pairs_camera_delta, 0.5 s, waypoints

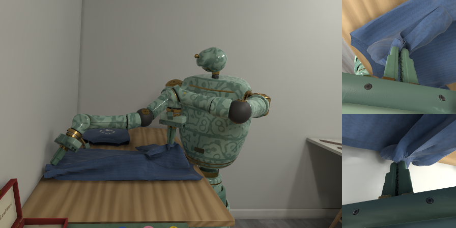R -494 202 1115, -46 79 -40, 82 20 -53, 2. L -2 121 1192, -11 98 19, -91 -17 37, 5. Base. Camera 1319, 11 -98 -19

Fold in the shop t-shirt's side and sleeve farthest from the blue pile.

R: position x=-1 y=+0 z=+1 grip=-2 | L: position x=-9 y=+10 z=+37 grip=+2 | base forward=+0 left=+0 turn_left=+0.0
